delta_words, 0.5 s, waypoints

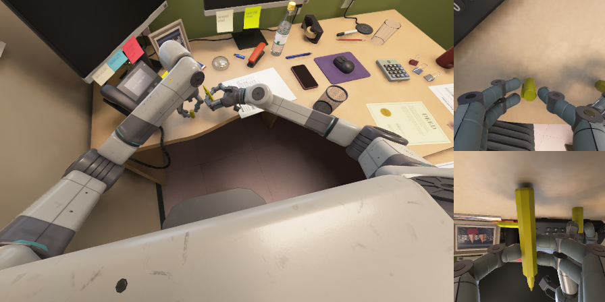R -65 517 472, -87 38 32, -32 7 -94, 11, tips 0 -15 128, 12 13 130, -12 13 130. L -134 537 408, 0 100 0, 88 0 47, 22, tips 0 20 145, 12 -19 147, -12 -19 147. Head -13 59. Camera 579, 3 92 39, 100 -3 0

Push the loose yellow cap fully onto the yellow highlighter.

R right 0 close 11t500515491i500485491m500487493 L down 3 tipaway 0 close 8t500496500i500504500m500504500
